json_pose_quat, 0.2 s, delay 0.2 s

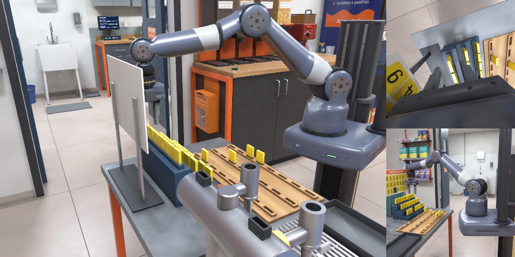R 594 -338 965, 0 0 -100, -97 26 0, 50. Base. Camera 1112 414 1281, -65 -68 -35, -72 69 -1
{"arm": {"position": [0.594, -0.338, 0.965], "rotation": [0.000, -0.609, 0.793, -0.002], "gripper": 0.050}, "base": [0.000, 0.000, 0.000]}

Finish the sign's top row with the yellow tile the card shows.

{"arm": {"position": [0.565, -0.323, 1.030]}}
